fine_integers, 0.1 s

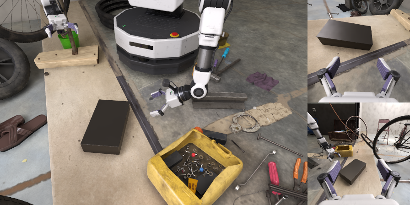R 552 -226 354, 63 78 -7, 78 -62 7, 96. L 584 183 114, 23 -82 -52, -94 -33 10, 96. Camera 1151 399 713, -68 -25 -69, -36 93 2
55169,-22613,35375,-17470,-9151,-16829,9600,58448,18350,11419,19058,-12755,9802,9600

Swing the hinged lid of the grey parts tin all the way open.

55174,-22608,35386,-17452,-9156,-16847,9600,60000,16614,12237,18165,-12700,11409,9600
